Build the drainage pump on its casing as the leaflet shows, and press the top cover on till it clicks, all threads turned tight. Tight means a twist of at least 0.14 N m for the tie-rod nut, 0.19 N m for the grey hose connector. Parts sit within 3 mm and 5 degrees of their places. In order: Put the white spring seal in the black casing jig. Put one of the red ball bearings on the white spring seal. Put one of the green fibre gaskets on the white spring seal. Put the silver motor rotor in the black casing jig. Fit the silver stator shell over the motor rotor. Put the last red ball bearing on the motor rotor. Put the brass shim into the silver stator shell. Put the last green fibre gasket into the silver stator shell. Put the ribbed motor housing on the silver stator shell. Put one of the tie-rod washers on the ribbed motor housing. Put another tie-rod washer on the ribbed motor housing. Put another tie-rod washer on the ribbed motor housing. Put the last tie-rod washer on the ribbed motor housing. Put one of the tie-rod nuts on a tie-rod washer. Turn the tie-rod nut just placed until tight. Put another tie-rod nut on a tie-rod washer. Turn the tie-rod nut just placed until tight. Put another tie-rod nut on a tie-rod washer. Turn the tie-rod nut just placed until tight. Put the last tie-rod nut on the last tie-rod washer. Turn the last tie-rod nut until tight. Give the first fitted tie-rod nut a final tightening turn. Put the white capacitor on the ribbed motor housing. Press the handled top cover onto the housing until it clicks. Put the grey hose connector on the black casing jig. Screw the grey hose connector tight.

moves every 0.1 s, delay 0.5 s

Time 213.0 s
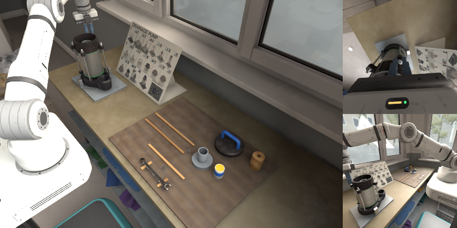C543 R394646554500600500594500533013e395575461

R500501501500468500500
R499501501500448500500
R497500500500444499500
R497500498501443499500
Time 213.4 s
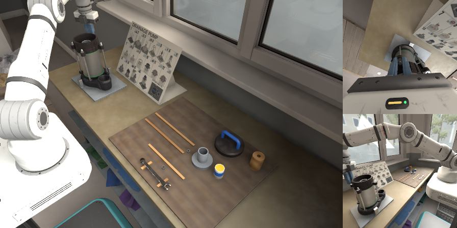C543 R395646554500600500589500454013e396576461

R498500498501451500492
R499499500500490500500
R502499501499532500500
R503499501500552500500
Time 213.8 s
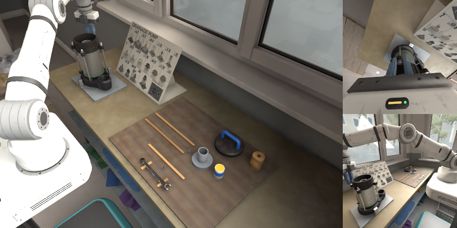C543 R395647554499600500599501485018e396576462

R503499501500557500500
R504499500500558500496
R503499500500550500510
R502499500501511500505
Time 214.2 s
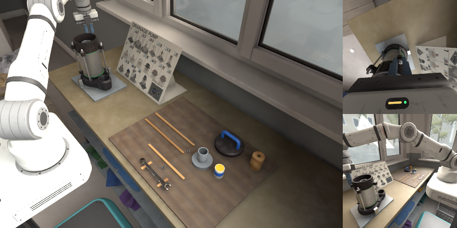C543 R394647554500600500594500533013e395576462

R500499501501469500500
R498500501500448500500
R497500501500444499500
R497500500500444499500
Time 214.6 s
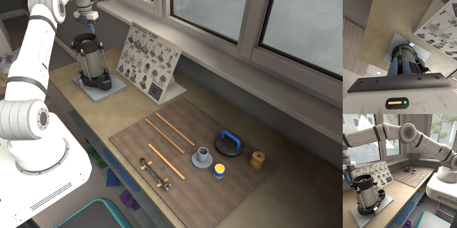C543 R395647554500600499593500463013e395576462

R498500498500451500491
R499500499500490500500
R502500500500532500500
R503500500500552500500
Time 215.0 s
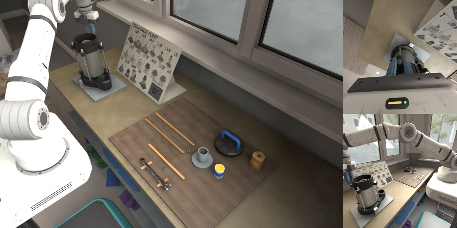C543 R395647554500600500600500496018e395576462

R504500500500556500500
R504500499500557501500
R503500499500549501510
R502500500500510500505
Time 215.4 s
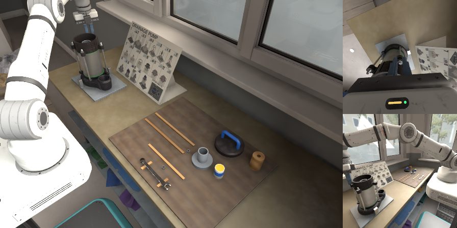C543 R394647554500600500594500533013e395576462

R500500501500468499500
R497500501500448499500
R497500500500444499500
R497499499500443500500
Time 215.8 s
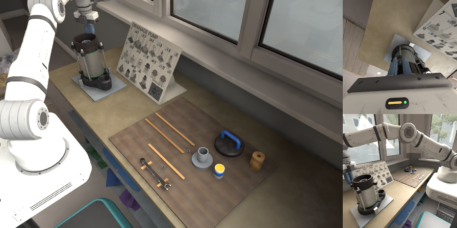C543 R395647554500600500592500462013e396575461

R498499499500451500492
R499499500500490500500
R502500500500532500500
R503500500500552500500
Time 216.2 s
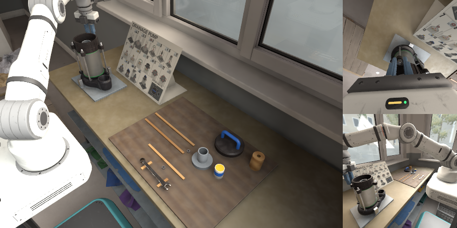C543 R395647554500600500600500496018e395576462

R504500500500556500496
R504500499500557500500
R503500499500549500510
R501499500500510500505
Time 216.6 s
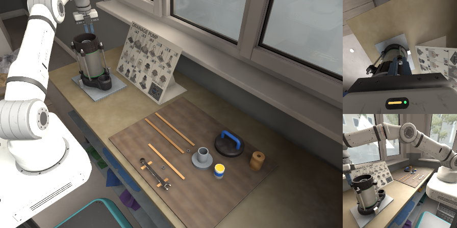C543 R394647554500600500592500540013e395576462

R500499500500468500500
R499499500500447500500
R497500500500443500500
R497500500500443499500
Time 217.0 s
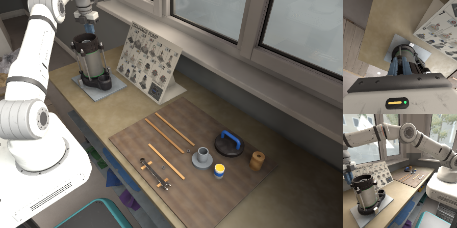C543 R395647554500600500592500462013e395576462

R498500499501451499492
R499500499500490500500
R503500500500532500500
R503500500500553500500
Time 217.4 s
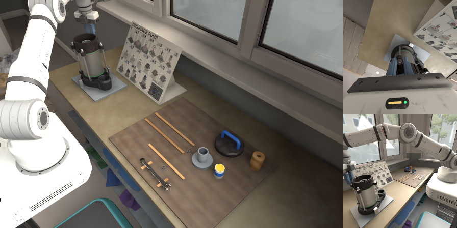C543 R395647554500600500600500496018e395576462

R504500500500557501500
R504500499500558501496
R503500499500550500510
R502500500500511500505
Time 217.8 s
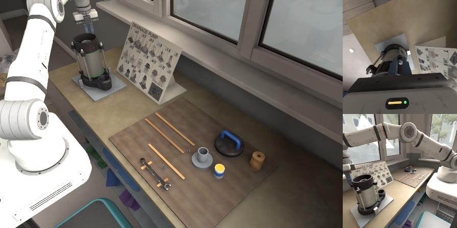C543 R394647554500600500591500541013e395575461

R500500501500469500500
R499500501500448499500
R497500500500443499500
R497500499500443499500
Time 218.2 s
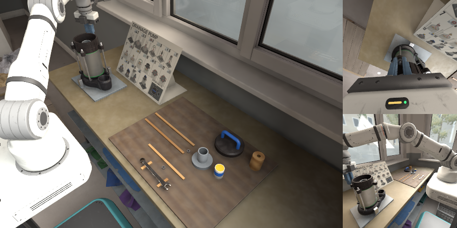C543 R395647554500600500589500454013e396575461

R498499499500451500492
R499499500500490500500
R502499500500532500500
R503499500500553500500
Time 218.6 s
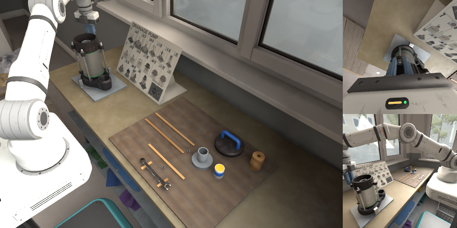C543 R395647554500600500600500496018e395576462

R504499500500557500496
R504499499500557500500
R503500499500549500510
R502499500500510500505
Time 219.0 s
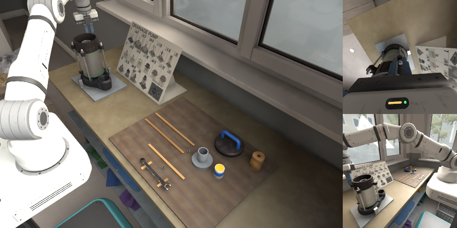C543 R394647554500600500592500540013e395576462

R500499500500468500500
R497500500500447500500
R496500500500444500500
R497500500500444499500
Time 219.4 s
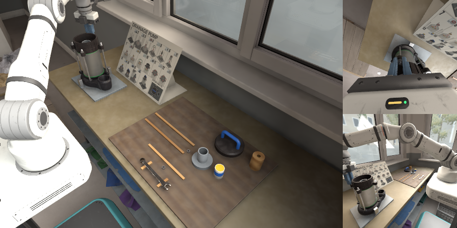C543 R395647554500600500588500453013e396575461

R498500499500447499500
R498500499500466500500
hold
hold
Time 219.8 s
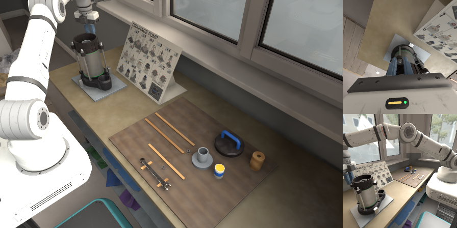C543 R395647554500600500600500496018e395576462

hold
R501500500500523500492
R502500501500546500500
R503500500500556500500
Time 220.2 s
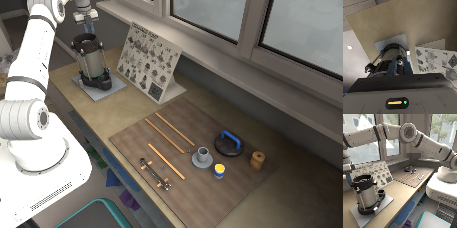C543 R394647554500600500585500553018e395576462

R503499500500556500500
R503499499500556501500
R503499499500549501504
R501499500500510500500
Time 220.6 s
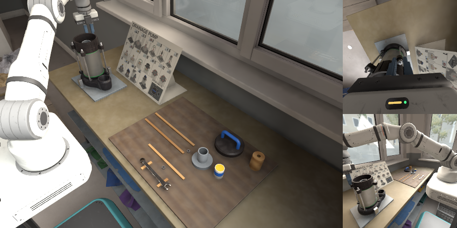C543 R394647554500600500590500543018e395576462

R500499500500468499500
R499499500500448499500
R497500500500444500500
R497500500500443500500
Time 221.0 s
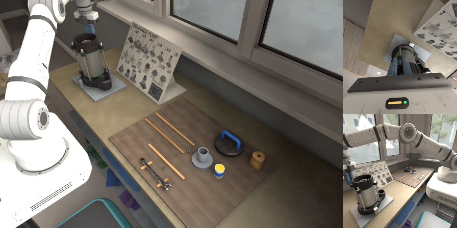C543 R395647554499600500589500454014e396575461

R498500499501451500491
R499500499500490500500
R501500500500532500500
R502500501500552500500
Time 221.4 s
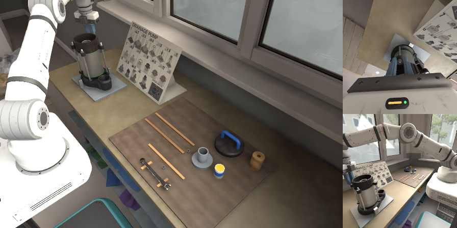C543 R395647554500600500600500496018e395576462

R503500501500556500500
R503500500500557500500
R503500500500550500504
R502500501500511500500
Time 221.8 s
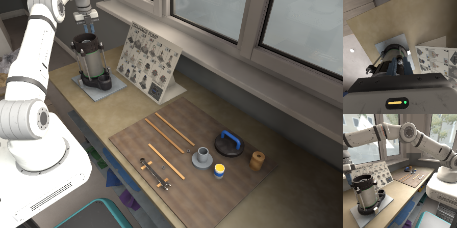C543 R394647554500600500594501533015e395576462

R500500501500468500500
R498500501500447500500
R497500500501444499500
R497500499501444499500
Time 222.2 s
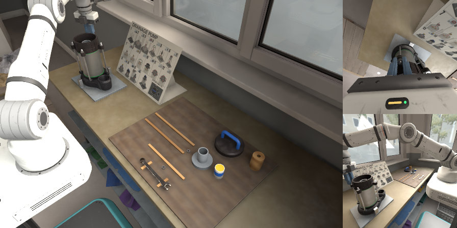C543 R395647554500600500593500462014e395575461

R497499499500451500491
R499500500500490500500
R502500501500532500500
R503500501500553500500
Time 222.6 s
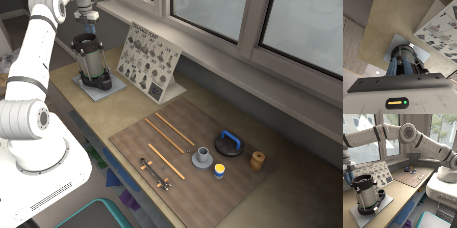C543 R395647554500600500600500496018e395576462

R503500500500556500500
R503500500500557501500
R503500499500549501510
R502500500500510500504
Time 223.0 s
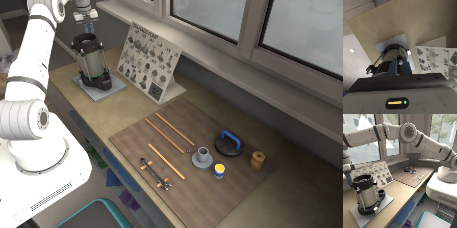C543 R394647554500600500592500540014e395575461

R500500501500468499500
R498500501500447500500
R497500500500443500500
R497500499500444499500
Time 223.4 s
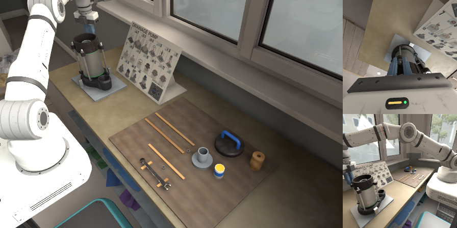C543 R395647554500600500588500453014e396575461

R498500499500452499491
R499499500500490500500
R502499501500532501500
R503500500500552500500
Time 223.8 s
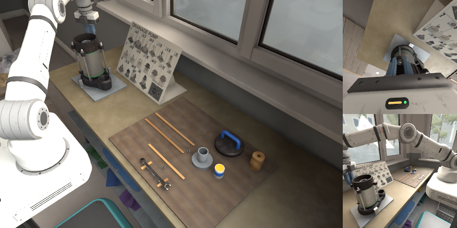C543 R395647554500600500599500486018e395576462

R504500500500557500500
R504500500500557500500
R503499499500549500510
R502499500500510500504
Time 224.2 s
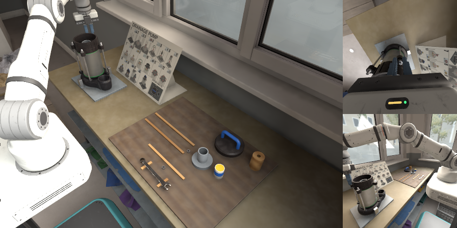C543 R394647554500600500592500540014e395576462

R500499501500468500500
R499499501500448500500
R497500500500444499500
R497500499501443499500
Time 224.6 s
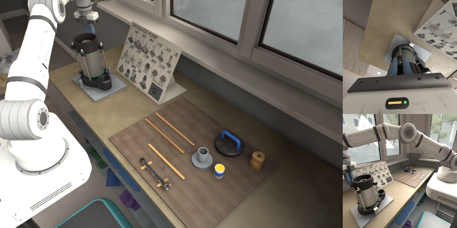C543 R395647554500600500593500462014e395576462

R497500499501451500491
R500500500500490500500
R502500501500532500500
R503500501500553500500
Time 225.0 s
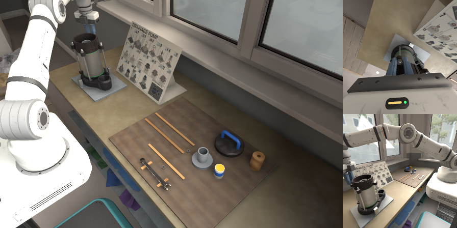C543 R395647554500600500599500485018e396576462

R503500500500557500500
R504500500500557501500
R503500500500549501510
R502500500500510500505
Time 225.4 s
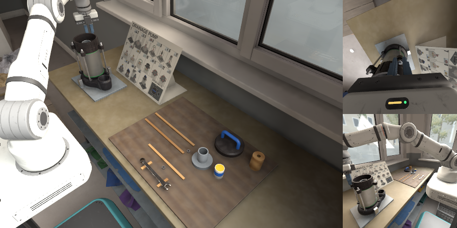C543 R394647554500600500592500540014e395576462

R500500501500469499500
R498500501500448499500
R497500500500444499500
R497499499500443500500
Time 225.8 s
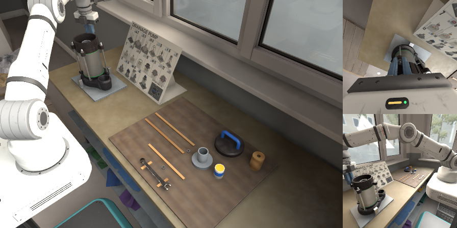C543 R395647554500600500593500462013e396575461

R498499499500451500492
R499500500500490500500
R502500500500532500500
R503500500500552500500
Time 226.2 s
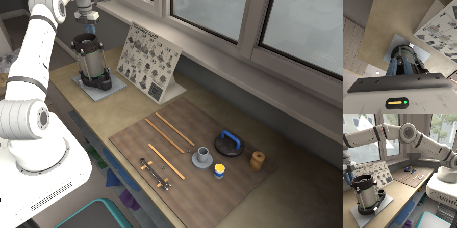C543 R395647554500600500600500496018e395576462

R504500500500556500496
R504500499500557500500
R503500499500549500510
R501500500500510500505
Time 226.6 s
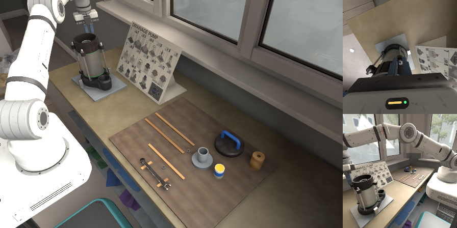C543 R394647554500600500592500540013e395576462

R500500501500468500500
R498500500500448500500
R497500500500444500500
R497499499500443499500
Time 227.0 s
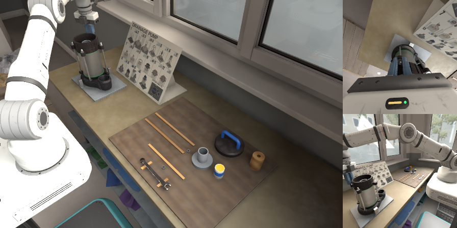C543 R395647554500600500592500462013e395576462

R497500499500447499500
R498500499500467500500
R500500500500488500500
hold
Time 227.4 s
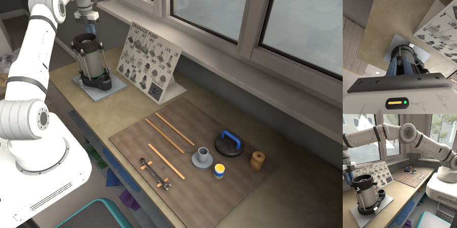C543 R395647554500600500599500485018e396576462

hold
R501499500500524500492
R502500500500547501500
R503500500500555501500
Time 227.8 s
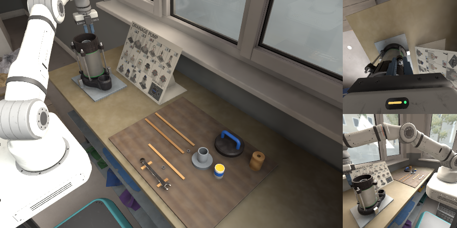C543 R394647554500600500584500554018e395576462

R503500500500556500500
R503500500500557500500
R503500499500549500505
R502500500500510500500
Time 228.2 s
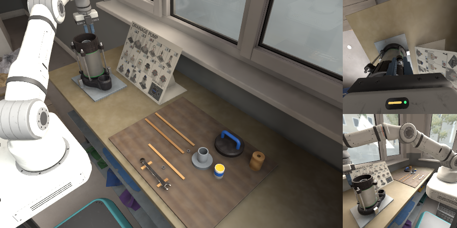C543 R394647554500600500591500543015e395576462

R500500501500468500500
R498500500500447500500
R497500500500443499500
R497499499500444499500
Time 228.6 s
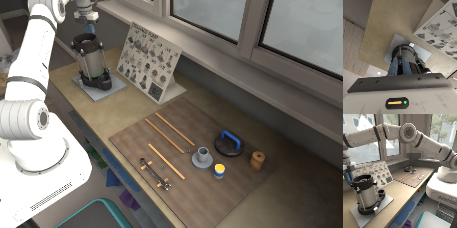C543 R395647554500600500592500462013e396576462

R498499499500452500491
R499500500500490500500
R501500500500532500500
R503500501500552500500
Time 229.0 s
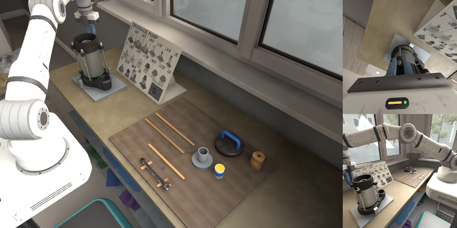C543 R395647554499600500599501485018e396576462

R503500500500556500500
R503500500500557500500
R503500499500549500510
R502500500500510500505
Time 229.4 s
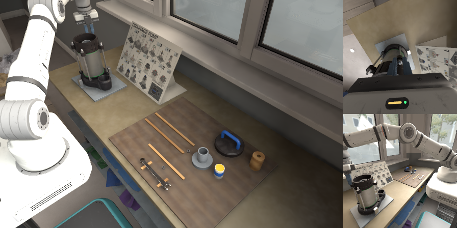C543 R394647554500600500592500540013e395576462

R500500501500468500500
R498500501500447500500
R497500500501443500500
R497500499501444500500
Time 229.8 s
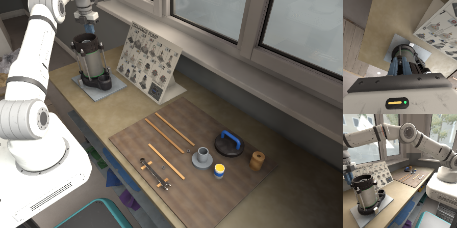C543 R395647554500600500588500453013e396576462

R498499499500452499492
R499500500500490499500
R502500501500531500500
R503500501500552501500
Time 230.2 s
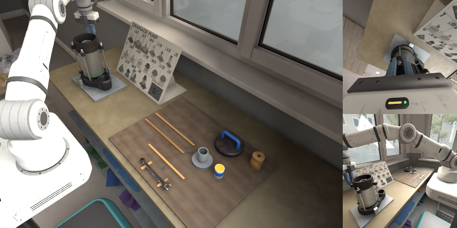C543 R395647554500600500599500485018e395576462

R503500500500557501496
R504500500500557500500
R503500499500549500510
R502500500500510500505
